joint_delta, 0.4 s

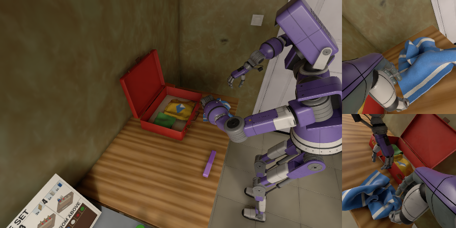R joints 29 94 -30 138 56 -42 37, 361 -264 203, -1 0 -100, 92 40 -1, 37, tips 15 21 124, 21 72 125, 4 73 125, -12 73 121. L joints 78 18 -81 75 81 -45 -30, 499 -79 79, 1 -6 -100, -22 97 -6, 42, tips 15 -18 124, 21 -75 125, 4 -76 125, -12 -76 122. Torso joints 484. Base. Camera 344 953 1009, 28 -68 -67, -94 -35 -3

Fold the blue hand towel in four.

R499500499499500501500500t500500500i500500500m500500499r500500500 L463435504364571516333499t500500500i500500500m500501500r500500500
